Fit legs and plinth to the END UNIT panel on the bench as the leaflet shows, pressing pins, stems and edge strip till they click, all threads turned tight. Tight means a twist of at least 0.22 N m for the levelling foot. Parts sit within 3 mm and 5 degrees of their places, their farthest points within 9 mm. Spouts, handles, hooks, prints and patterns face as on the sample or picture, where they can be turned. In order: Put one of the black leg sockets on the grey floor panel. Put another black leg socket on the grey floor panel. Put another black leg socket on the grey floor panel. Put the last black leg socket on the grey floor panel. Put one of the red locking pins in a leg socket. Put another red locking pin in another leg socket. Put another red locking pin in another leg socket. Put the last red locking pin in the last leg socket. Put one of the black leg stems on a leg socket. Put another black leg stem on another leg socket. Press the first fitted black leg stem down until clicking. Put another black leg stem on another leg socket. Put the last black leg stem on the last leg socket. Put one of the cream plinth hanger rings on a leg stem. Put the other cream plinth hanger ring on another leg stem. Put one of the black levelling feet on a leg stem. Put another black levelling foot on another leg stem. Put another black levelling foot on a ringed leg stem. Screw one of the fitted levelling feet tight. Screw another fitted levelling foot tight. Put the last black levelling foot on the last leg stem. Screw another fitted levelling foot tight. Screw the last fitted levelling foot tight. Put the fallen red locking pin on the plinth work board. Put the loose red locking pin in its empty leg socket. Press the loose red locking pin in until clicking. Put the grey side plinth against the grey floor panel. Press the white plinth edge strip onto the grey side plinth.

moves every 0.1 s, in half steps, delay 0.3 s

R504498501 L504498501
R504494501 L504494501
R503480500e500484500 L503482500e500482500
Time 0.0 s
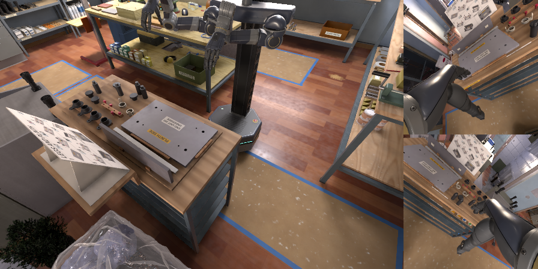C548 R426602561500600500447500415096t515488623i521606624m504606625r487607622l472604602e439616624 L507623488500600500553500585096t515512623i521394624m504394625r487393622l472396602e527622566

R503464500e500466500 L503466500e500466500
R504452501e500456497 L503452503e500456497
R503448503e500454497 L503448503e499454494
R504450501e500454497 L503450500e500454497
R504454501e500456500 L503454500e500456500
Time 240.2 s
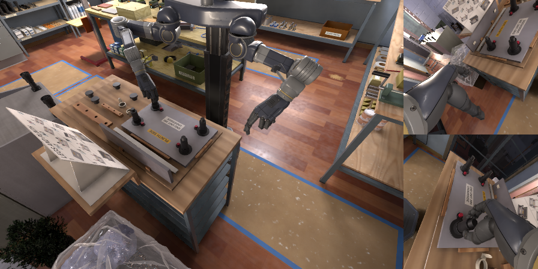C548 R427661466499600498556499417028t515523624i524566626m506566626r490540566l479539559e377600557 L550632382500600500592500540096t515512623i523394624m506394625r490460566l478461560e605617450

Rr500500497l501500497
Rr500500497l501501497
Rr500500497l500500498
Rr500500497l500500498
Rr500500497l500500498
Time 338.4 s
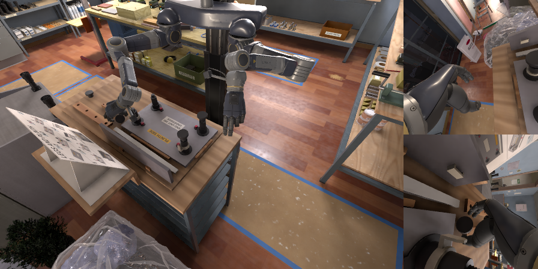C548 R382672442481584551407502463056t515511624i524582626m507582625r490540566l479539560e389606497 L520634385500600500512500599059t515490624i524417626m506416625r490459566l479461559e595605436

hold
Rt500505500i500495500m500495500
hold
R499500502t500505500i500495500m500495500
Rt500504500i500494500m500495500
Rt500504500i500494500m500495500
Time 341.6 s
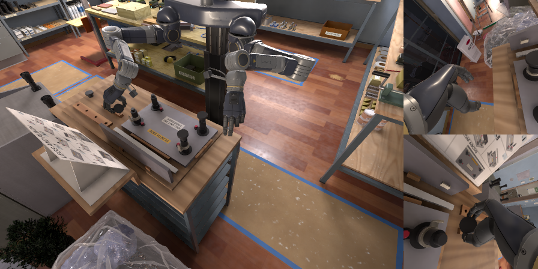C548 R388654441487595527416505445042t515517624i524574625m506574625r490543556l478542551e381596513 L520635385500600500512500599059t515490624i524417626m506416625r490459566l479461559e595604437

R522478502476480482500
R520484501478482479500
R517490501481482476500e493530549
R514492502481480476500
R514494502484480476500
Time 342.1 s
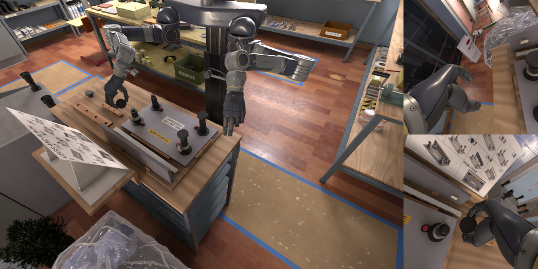C548 R394646440500600503429502429042t515517624i524574625m506574625r490543556l478542551e377600528 L520634385500600500512500599059t515490624i524417626m506416625r490459566l479461559e595605437

R514498502485480474500
R514500502482482475500
R516500500482482475500
R516500500484480476500
R514502499484482476500e512548520
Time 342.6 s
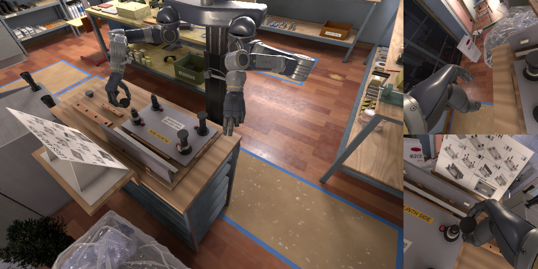C548 R400644439524596489444504417042t515517624i524574625m506574625r490543556l478542551e376611541 L520634385500600500512500599059t515490624i524417626m506416625r490459566l479461559e595604437

R513504500485484480500
R510502501489488485500
R507500501493494489500
R506502502497496495500
R503500503498496496500
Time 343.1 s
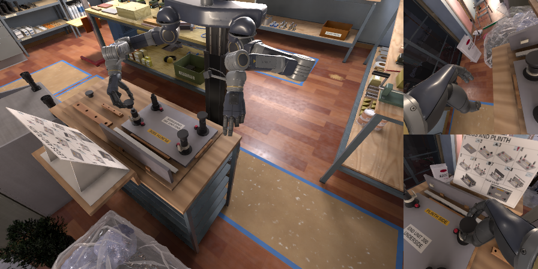C548 R404644439547586480460501408042t515517624i524574625m506574625r490543556l478542551e379624548 L520635385501600500512500599059t515490624i524417626m506416625r490459566l479461559e595604437

R502500501
hold
hold
hold
hold
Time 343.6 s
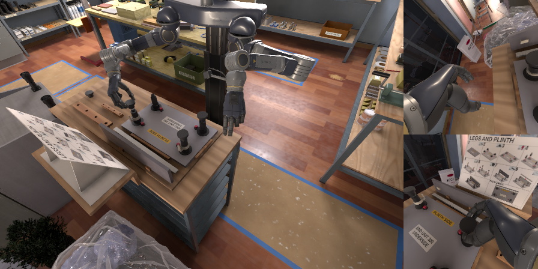C548 R406645438553582479464500407042t515517624i524574625m506574625r490543556l478542551e380628548 L520634385501600500512500599059t515490624i524417626m506416625r490459566l479461559e595604437

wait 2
R502506501
R502512501
R502512501
R502512501
R502510501
R500508503
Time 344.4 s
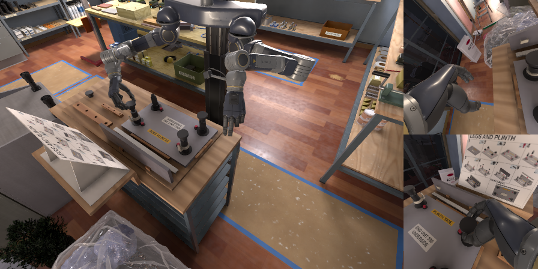C548 R406646438553582480464500407042t515517624i524574625m506574625r490543556l478542551e380629548 L520634385501600500512500599059t515490624i524417626m506416625r490459566l479461559e595604437

R500506503
Rt499515498m501494499
hold
hold
R502502504500516500500
R502502504500530500500e499492517
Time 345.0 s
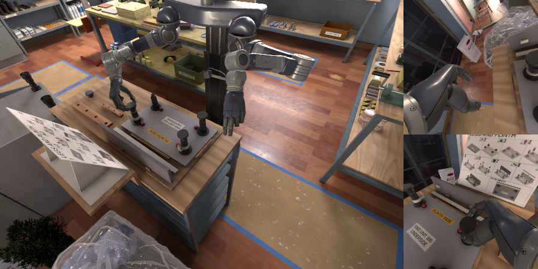C548 R406649438553582479464500407041t516517624i524574625m506573625r490543556l478542551e381631548 L520634385500600500512500599059t515490624i524417626m506416625r490459566l479461559e595604437

R503502505499536502500
R503502505499538502500
R503502505500538500500
R505502504500536500500
R505502504499536502500e500506484
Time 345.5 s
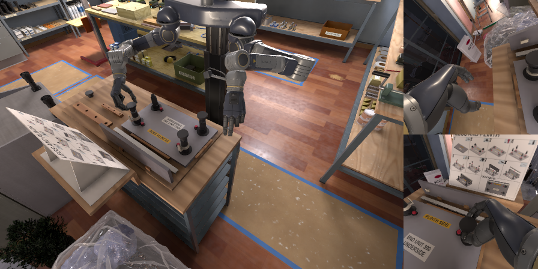C548 R406649439548582468445500417041t516517624i524574625m507573625r490543556l478542551e381630551 L520634385500600500512500599059t515490624i524417626m506416625r490459566l479461559e595604436

R505502504499538502500
R505502504500538500500
R505502504500534500500t499512498i499493499m500496498
R503500503499522502500t500504500i500498500m500498500
R502498501t500499500i500501500m500501500
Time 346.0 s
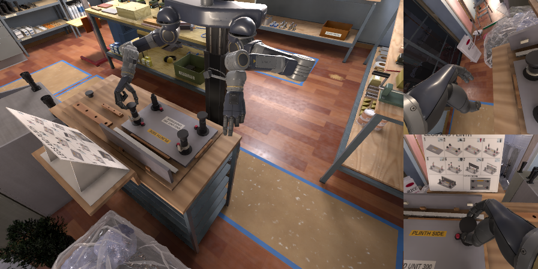C548 R406649439534582454420500441041t515517624i524574625m507573625r490543556l478542551e381632549 L520634385501600500512500599059t515490624i524417626m506416625r490459566l479461559e595605436

Rt500498500i500502500m500502500 L496498505500496500500
Rt500497500i500503500m500503500 L492500504500490500500
Rt500496500i500504500m500504500 L482500503500482500500
R500498503500500500500t500493500i500508500m500508500r500500503l500498504 L473500504500474500500
Rt500496500r500499503l500499503 L469502506500468500500
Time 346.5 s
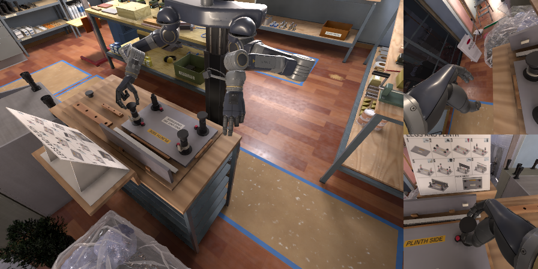C548 R406648439528582449413500452046t515515624i524576626m507575625r490543556l478542551e382633544 L519634385500600500510500600059t515490624i524417626m506416625r490459566l479461559e595604436

R499498502502500501500r500498507l501498506 L466502506497466500500
R500498500511492509500r500499504l500500503e488468483 L464502506498466499500e441478461
R504496498520486517500l500500503 L464502506500464500500e439464467
R504496498525482521500r500500502l500500502 L466502506500464500500e439460473
R504496495525482521500 L466502506500464500500e438458477
